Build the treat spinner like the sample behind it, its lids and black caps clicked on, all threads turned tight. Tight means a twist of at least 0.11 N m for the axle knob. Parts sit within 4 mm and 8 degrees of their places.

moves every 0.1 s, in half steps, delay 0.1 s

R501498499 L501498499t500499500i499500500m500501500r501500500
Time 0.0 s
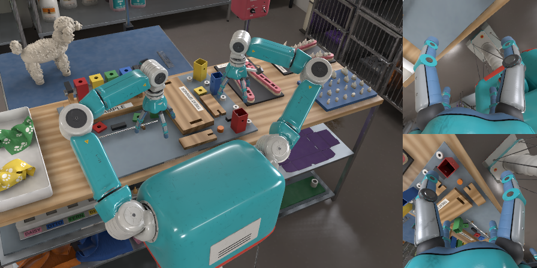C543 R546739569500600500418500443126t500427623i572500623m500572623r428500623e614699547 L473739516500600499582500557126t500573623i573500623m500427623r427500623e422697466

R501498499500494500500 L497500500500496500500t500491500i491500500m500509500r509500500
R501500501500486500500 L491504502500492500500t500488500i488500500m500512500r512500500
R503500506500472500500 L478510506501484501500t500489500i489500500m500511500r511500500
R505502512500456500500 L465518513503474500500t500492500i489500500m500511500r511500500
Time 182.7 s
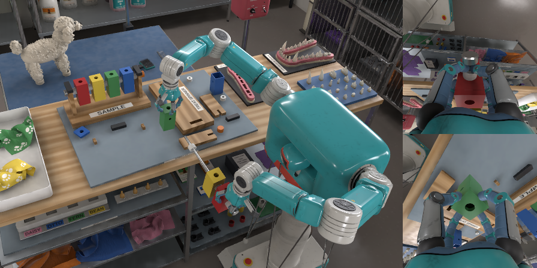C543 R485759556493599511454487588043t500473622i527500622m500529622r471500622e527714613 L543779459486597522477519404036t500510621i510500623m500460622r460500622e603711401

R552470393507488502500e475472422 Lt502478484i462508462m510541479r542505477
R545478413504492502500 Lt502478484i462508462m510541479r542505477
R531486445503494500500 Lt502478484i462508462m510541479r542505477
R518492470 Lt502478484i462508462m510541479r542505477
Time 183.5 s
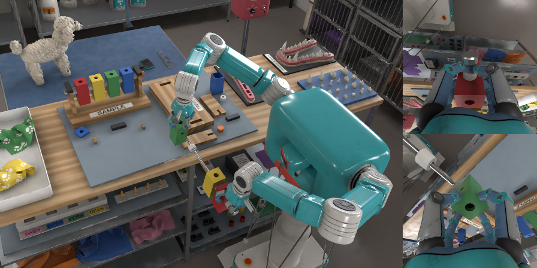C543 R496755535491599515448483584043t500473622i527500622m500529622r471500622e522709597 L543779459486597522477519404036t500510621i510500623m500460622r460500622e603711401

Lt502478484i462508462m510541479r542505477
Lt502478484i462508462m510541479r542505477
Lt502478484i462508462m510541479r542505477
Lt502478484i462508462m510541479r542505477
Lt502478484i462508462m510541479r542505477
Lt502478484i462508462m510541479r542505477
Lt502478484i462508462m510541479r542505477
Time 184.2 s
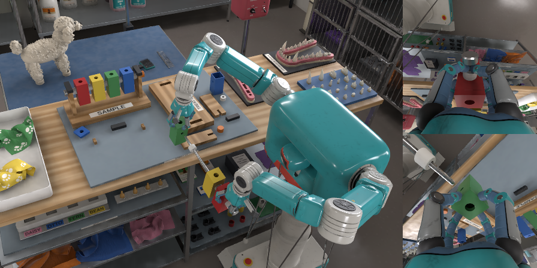C543 R495755535491599515448483584043t500473622i527500622m500529622r471500622e522709597 L543779459486597522477519404036t500510621i510500623m500460622r460500622e603711401

Lt502478484i462508462m510541479r542505477
Lt502478484i462508462m510541479r542505477
Lt502478484i462508462m510541479r542505477
Lt502478484i462508462m510541479r542505477
Lt502478484i462508462m510541479r542505477
Lt502478484i462508462m510541479r542505477
Lt502478484i462508462m510541479r542505477
Lt502478484i462508462m510541479r542505477
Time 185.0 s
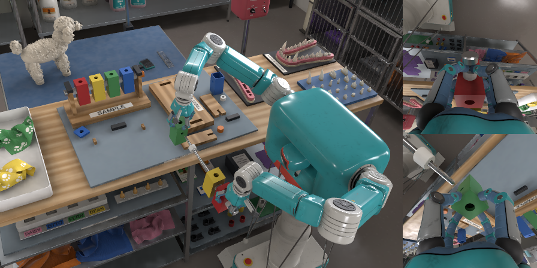C543 R495755535491599515448483584043t500473622i527500622m500529622r471500622e522709597 L543779459486597522477519404036t500510621i510500623m500460622r460500622e603711401

Lt502478484i462508462m510541479r542505477
Lt502478484i462508462m510541479r542505477
Lt502478484i462508462m510541479r542505477
Lt502478484i462508462m510541479r542505477
Lt502478484i462508462m510541479r542505477
Lt502478484i462508462m510541479r542505477
Lt502478484i462508462m510541479r542505477
Lt502478484i462508462m510541479r542505477
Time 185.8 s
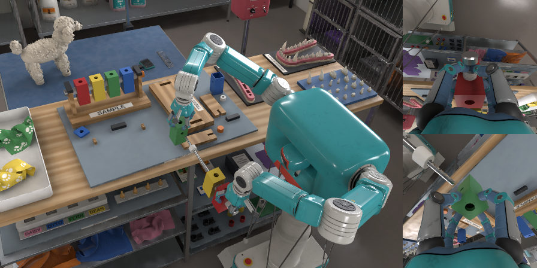C543 R495755535491599515448483584043t500473622i527500622m500529622r471500622e522709597 L543779459486597522477519404036t500510621i510500623m500460622r460500622e603711401

Lt502478484i462508462m510541479r542505477
Lt502478484i462508462m510541479r542505477
Lt502478484i462508462m510541479r542505477
Lt502478484i462508462m510541479r542505477
Lt502478484i462508462m510541479r542505477
Lt502478484i462508462m510541479r542505477
Lt502478484i462508462m510541479r542505477
Lt502478484i462508462m510541479r542505477
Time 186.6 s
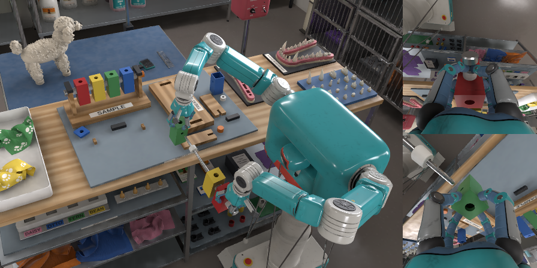C543 R495755535491599515448483584043t500473622i527500622m500529622r471500622e522709597 L543779459486597522477519404036t500510621i510500623m500460622r460500622e603711401

Lt502478484i462508462m510541479r542505477
Lt502478484i462508462m510541479r542505477
Lt502478484i462508462m510541479r542505477
Lt502478484i462508462m510541479r542505477
Lt502478484i462508462m510541479r542505477
Lt502478484i462508462m510541479r542505477
Lt502478484i462508462m510541479r542505477
Lt502478484i462508462m510541479r542505477
Lt502478484i462508462m510541479r542505477
Lt502478484i462508462m510541479r542505477
Lt502478484i462508462m510541479r542505477
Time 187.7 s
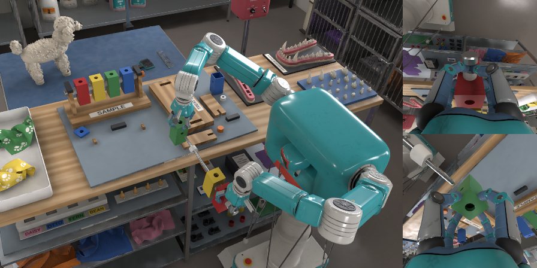C543 R495755535491599515448483584043t500473622i527500622m500529622r471500622e522709597 L543779459486597522477519404036t500510621i510500623m500460622r460500622e603711401

Lt502478484i462508462m510541479r542505477
Lt502478484i462508462m510541479r542505477
Lt502478484i462508462m510541479r542505477
Lt502478484i462508462m510541479r542505477
Lt502478484i462508462m510541479r542505477
Lt502478484i462508462m510541479r542505477
Lt502478484i462508462m510541479r542505477
Lt502478484i462508462m510541479r542505477
Lt502478484i462508462m510541479r542505477
Lt502478484i462508462m510541479r542505477
Lt502478484i462508462m510541479r542505477
Lt502478484i462508462m510541479r542505477
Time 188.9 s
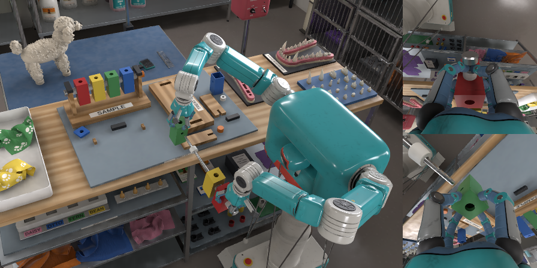C543 R495755535491599515448483584043t500473622i527500622m500529622r471500622e522709597 L543779459486597522477519404036t500510621i510500623m500460622r460500622e603711401

Lt502478484i462508462m510541479r542505477
Lt502478484i462508462m510541479r542505477
Lt502478484i462508462m510541479r542505477
Lt502478484i462508462m510541479r542505477
Lt502478484i462508462m510541479r542505477
Lt502478484i462508462m510541479r542505477
Lt502478484i462508462m510541479r542505477
Lt502478484i462508462m510541479r542505477
Lt502478484i462508462m510541479r542505477
Lt502478484i462508462m510541479r542505477
Lt502478484i462508462m510541479r542505477
Lt502478484i462508462m510541479r542505477
Lt502478484i462508462m510541479r542505477
Lt502478484i462508462m510541479r542505477
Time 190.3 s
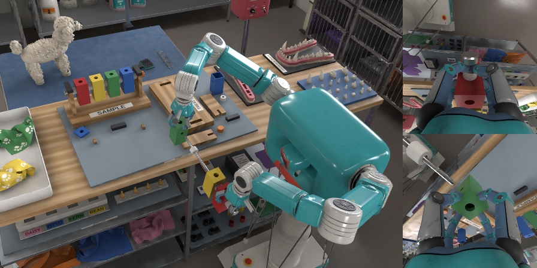C543 R495755535491599515448483584043t500473622i527500622m500529622r471500622e522709597 L543779459486597522477519404036t500510621i510500623m500460622r460500622e603711401

Lt502478484i462508462m510541479r542505477
Lt502478484i462508462m510541479r542505477
Lt502478484i462508462m510541479r542505477
Lt502478484i462508462m510541479r542505477
Lt502478484i462508462m510541479r542505477
R506496500 Lt502478484i462508462m510541479r542505477
R506494497501500501500 Lt502478484i462508462m510541479r542505477
R507494496 Lt502478484i462508462m510541479r542505477
R507496493 L503494500t502478484i462508462m510541479r542505477
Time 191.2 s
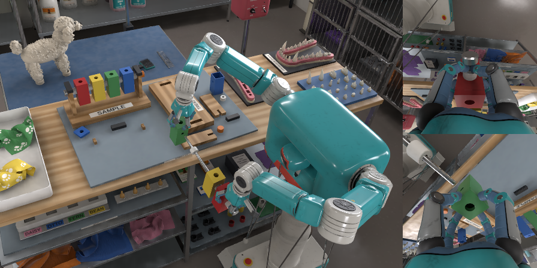C543 R496754535491598515448482583043t500473622i527500622m500529622r471500622e522709596 L543779459486597522477519404036t500510621i510500623m500460622r460500622e603711401

R509496492501498501500 Lt502478484i462508462m510541479r542505477
R509496492 Lt502478484i462508462m510541479r542505477
R509498492 Lt502478484i462508462m510541479r542505477
R509498492 Lt502478484i462508462m510541479r542505477
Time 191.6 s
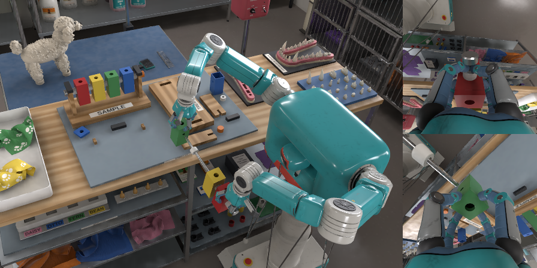C543 R497754533490598516447481583043t500473622i527500622m500529622r471500622e522708594 L543779459486597522477519404036t500510621i510500623m500460622r460500622e603711401

R509498492 Lt502478484i462508462m510541479r542505477
R508498490 Lt502478484i462508462m510541479r542505477
R508498490 Lt502478484i462508462m510541479r542505477
R509500492 Lt502478484i462508462m510541479r542505477
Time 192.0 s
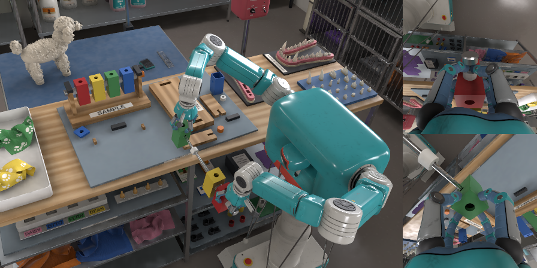C543 R499755531490598516447481583043t500473622i527500622m500529622r471500622e521708593 L543779459486597522477519404036t500510621i510500623m500460622r460500622e603711401

R509500492 Lt502478484i462508462m510541479r542505477
R509498492 Lt502478484i462508462m510541479r542505477
R509498492 Lt502478484i462508462m510541479r542505477
R509498492 Lt502478484i462508462m510541479r542505477
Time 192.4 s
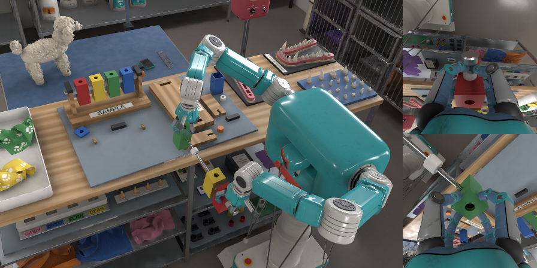C543 R500755529490598516447481583043t500473622i527500622m500529622r471500622e521708591 L543779459487597522477519404036t500510621i510500623m500460622r460500622e603711401

R509498492 Lt502478484i462508462m510541479r542505477
R509498492 Lt502478484i462508462m510541479r542505477
R508498490 Lt502478484i462508462m510541479r542505477
R508500490 Lt502478484i462508462m510541479r542505477
